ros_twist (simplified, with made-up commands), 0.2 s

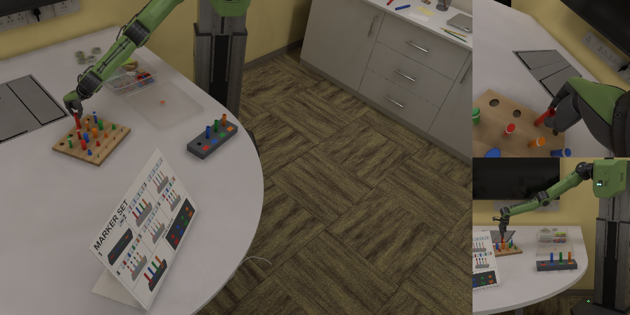R 378 -679 86, 0 0 -100, -59 -80 0, 4, tips 15 33 124, 16 59 125, 7 43 71, -10 41 63. Base. Camera 1829 -356 1247, -69 18 -70, 18 98 8

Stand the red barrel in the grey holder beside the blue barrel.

twist: {linear: {x: 0.006, y: 0.002, z: 0.100}, angular: {x: 0.01, y: 0.01, z: -0.38}}
gripper: {position: 0.000}
thumb: {thumb_x: 0.000, thumb_y: 0.000, thumb_z: 0.000}
index: {index_x: 0.000, index_y: 0.000, index_z: 0.000}
middle: {middle_x: 0.000, middle_y: 0.000, middle_z: -0.005}
ring: {ring_x: 0.000, ring_y: 0.000, ring_z: 0.000}
cmd_vel: {linear: {x: 0.000, y: 0.000}, angular: {z: 0.00}}
